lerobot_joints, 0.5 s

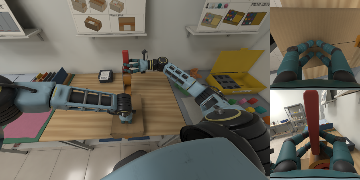R joints 28 52 -25 90 138 -51 23, 567 -187 304, 41 91 -4, 89 -41 -21, 15, tips 19 -17 130, 19 14 130, -19 17 130, -19 -15 130. L joints 104 -4 -117 105 -97 58 84, 343 -92 121, 18 -9 -98, 87 -44 21, 4, tips 19 10 132, 19 -10 131, -19 -10 131, -19 11 131. Torso joints 766. Base. Head -26 50. Camera 122 -35 642, 57 -28 -77, -44 -90 0
{"right_j1.pos": 28.2, "right_j2.pos": 52.2, "right_j3.pos": -25.5, "right_j4.pos": 90.0, "right_j5.pos": 138.2, "right_j6.pos": -51.3, "right_j7.pos": 23.1, "right_grip.pos": 14, "right_thumb_x.pos": 18.6, "right_thumb_y.pos": -17.0, "right_thumb_z.pos": 129.9, "right_index_x.pos": 18.6, "right_index_y.pos": 14.4, "right_index_z.pos": 130.2, "right_middle_x.pos": -18.6, "right_middle_y.pos": 16.5, "right_middle_z.pos": 130.2, "right_ring_x.pos": -18.6, "right_ring_y.pos": -14.8, "right_ring_z.pos": 130.4, "left_j1.pos": 103.7, "left_j2.pos": -3.7, "left_j3.pos": -116.9, "left_j4.pos": 105.4, "left_j5.pos": -96.6, "left_j6.pos": 58.0, "left_j7.pos": 84.0, "left_grip.pos": 4, "left_thumb_x.pos": 18.6, "left_thumb_y.pos": 10.1, "left_thumb_z.pos": 131.5, "left_index_x.pos": 18.6, "left_index_y.pos": -10.3, "left_index_z.pos": 131.1, "left_middle_x.pos": -18.6, "left_middle_y.pos": -10.0, "left_middle_z.pos": 131.3, "left_ring_x.pos": -18.6, "left_ring_y.pos": 10.6, "left_ring_z.pos": 131.5, "t1.pos": 766.4, "forward.pos": 0.0, "left.pos": 0.0, "turn_left.pos": 0.0, "pan.pos": -25.8, "tilt.pos": 50.4}

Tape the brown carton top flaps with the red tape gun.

{"right_j1.pos": 19.2, "right_j2.pos": 57.0, "right_j3.pos": -20.7, "right_j4.pos": 102.4, "right_j5.pos": 138.8, "right_j6.pos": -44.4, "right_j7.pos": 13.7, "right_grip.pos": 0, "right_thumb_x.pos": 19.5, "right_thumb_y.pos": 6.7, "right_thumb_z.pos": 118.9, "right_index_x.pos": 15.6, "right_index_y.pos": -20.6, "right_index_z.pos": 106.1, "right_middle_x.pos": -21.6, "right_middle_y.pos": -23.3, "right_middle_z.pos": 102.7, "right_ring_x.pos": -21.6, "right_ring_y.pos": 19.2, "right_ring_z.pos": 108.6, "left_j1.pos": 103.2, "left_j2.pos": -4.2, "left_j3.pos": -117.6, "left_j4.pos": 104.8, "left_j5.pos": -97.3, "left_j6.pos": 57.6, "left_j7.pos": 84.3, "left_grip.pos": 8, "left_thumb_x.pos": 18.6, "left_thumb_y.pos": 10.1, "left_thumb_z.pos": 131.6, "left_index_x.pos": 18.6, "left_index_y.pos": -15.7, "left_index_z.pos": 133.2, "left_middle_x.pos": -18.6, "left_middle_y.pos": -18.3, "left_middle_z.pos": 134.9, "left_ring_x.pos": -18.6, "left_ring_y.pos": 10.4, "left_ring_z.pos": 131.0, "t1.pos": 765.8, "forward.pos": 0.1, "left.pos": 0.0, "turn_left.pos": 0.0, "pan.pos": -25.8, "tilt.pos": 50.4}
